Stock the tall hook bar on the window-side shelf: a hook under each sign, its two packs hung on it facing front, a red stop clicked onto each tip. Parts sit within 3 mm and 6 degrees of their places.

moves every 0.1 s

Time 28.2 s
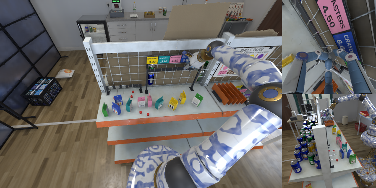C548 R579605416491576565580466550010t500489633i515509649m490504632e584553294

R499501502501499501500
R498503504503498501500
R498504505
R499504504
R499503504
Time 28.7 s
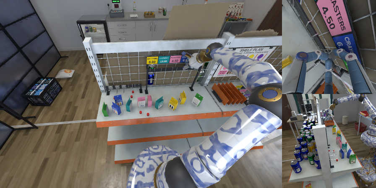C548 R578607418489574566579466551010t500489633i515509649m490504632e585555295

R500501504
R500502503
R500504502
R500506501
R499506501
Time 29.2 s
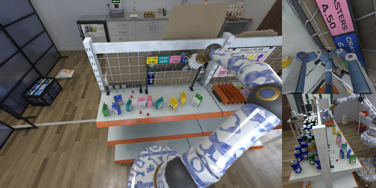C548 R578609419489574566579466551009t500490632i515509649m490504632e585556296

hold
hold
hold
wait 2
R500502501501500501500
R500505501503500501500
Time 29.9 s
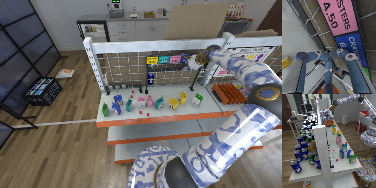C548 R578610419489574567579466551009t500490632i515509649m491504632e586556296

R500509501504500500500
R500511501505500500500
R500510501505500501500
R500507501504500501500
R499504501
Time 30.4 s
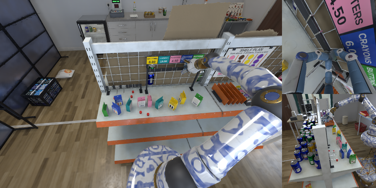C548 R578614419488568572580463548009t500490632i515509649m491504631e588556294

hold
hold
Ri506504500
Ri507504500
Ri507504499
Ri505503500
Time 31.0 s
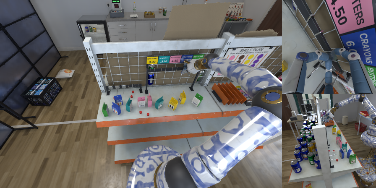C548 R578614419488568573580463548013t500491632i521513649m491505632e588556294

Ri501500500
Ri498499501
hold
hold
hold
R500498501502500500500
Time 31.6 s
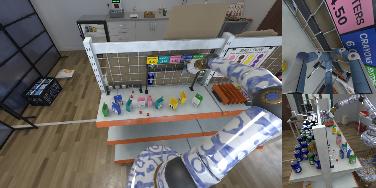C548 R578614419488568573580463548013t500491632i520513649m491505632e588556294

R500494500504500500500
R501490495504500500500
R501488488
R502490483i501500499
R500494482i502500498
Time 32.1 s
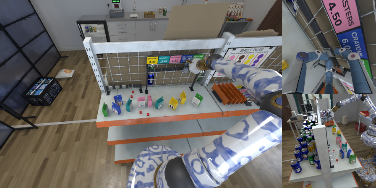C548 R579610414489564576580460546014t500490633i520513649m491506632e588553287

R493498487e499495488
R483502492499500500500
R469505492497500500500i502500499
R455506488496500500500
R447507486496500500500
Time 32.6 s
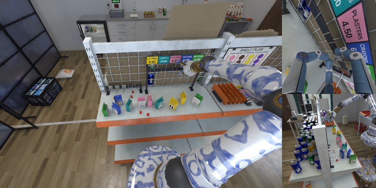C548 R565611408489567574580462547015t500490633i523513647m491506632e579546284

R445508486496501500500
R444509486495501500500
R444508485495500499500
R444508486495500499500e461488503
R444509489495500500500
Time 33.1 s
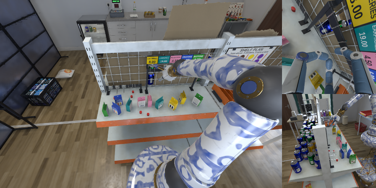C548 R534616400490572568580465549015t500490633i523513647m491506632e555534285

R445512494495501500500
R445515500496501500500
R445517505496500500500
R445519508496500500500e482510532
R445519510496500499500e482514535
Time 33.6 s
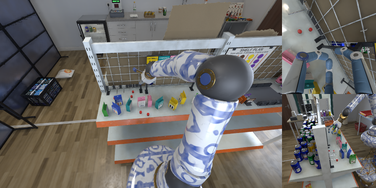C548 R504625400491578562580469551015t500490633i523513647m491506632e540536297

R444519510496500499500e480517536
R444519509496501500500
R445519509497501500500
R449520510497500500500
R456520510497500500500
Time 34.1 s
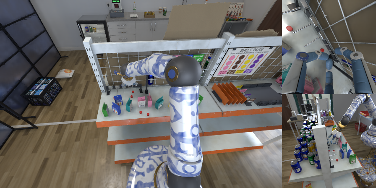C548 R475636405493583556580472552015t500490633i523513647m491506632e527547316

R470520511
R483519511
R493514508
R498508505
R500504502
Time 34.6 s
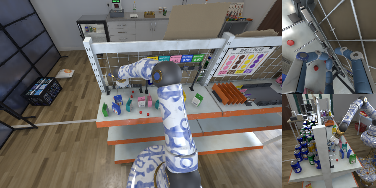C548 R465645410493584554581472552015t500490633i523513647m491506632e520556324

R500501501e504503503
Re504502503
hold
R501500500499500500500
hold
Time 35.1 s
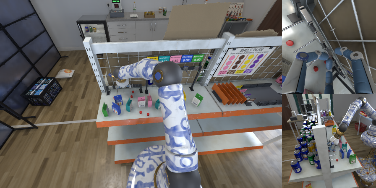C548 R465646410493584554581473553015t500490633i523513647m491506632e521556325

hold
hold
R499503500
R499507501
R499510502500500501500
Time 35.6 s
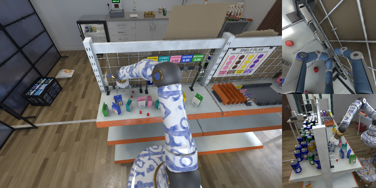C548 R465648411493584554581473553015t500490633i523513647m491506632e521557325

R499512502
R499511502
R500508502
R500504502
R500501502
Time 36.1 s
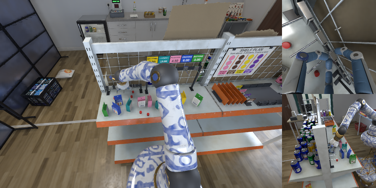C548 R465652412493584554581474553015t500490633i523513647m491505632e519560327

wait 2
Ri494497501
hold
Ri494497501
Ri492496499
Ri492496499
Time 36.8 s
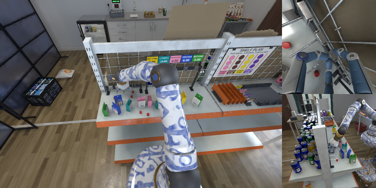C548 R465652412492584554581474553010t500490633i516509648m491505632e519560327

Ri491495498
hold
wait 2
R499494502
R499487502
R500480502500500500500
